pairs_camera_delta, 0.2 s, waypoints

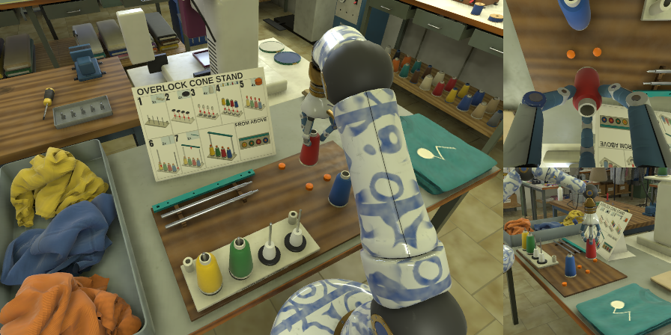R 179 -90 899, 1 71 70, -100 -3 4, 39, tips 0 -27 146, 24 13 146, -24 14 147. Base. Camera 732, -1 -72 -70

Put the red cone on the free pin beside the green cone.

position x=-20 y=+6 z=-53 rotation rx=-0.4 ry=+0.1 rz=-0.1 grip=-15 thumb thumb_x=+0 thumb_y=+13 thumb_z=-5 index index_x=-16 index_y=-8 index_z=-6 middle middle_x=+17 middle_y=-10 middle_z=-8 | base forward=+0 left=+0 turn_left=+0.0
